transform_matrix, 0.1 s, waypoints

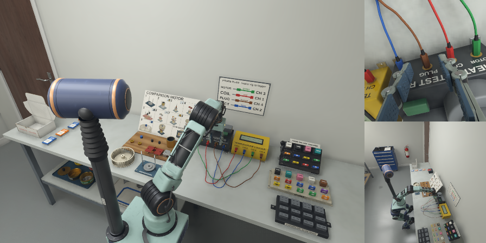R 631 -78 90, 24 1 -97, 0 100 1, 50. Base. Camera -461 -305 909, 79 33 -53, 38 -92 0
matrix: -0.971 0.001 0.239 0.631 0.003 1.000 0.010 -0.078 -0.239 0.010 -0.971 0.090; gripper: 0.050
base: 0.000 0.000 0.000

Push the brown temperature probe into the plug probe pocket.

matrix: -0.974 0.000 0.227 0.580 0.000 1.000 -0.001 -0.079 -0.227 -0.001 -0.974 0.157
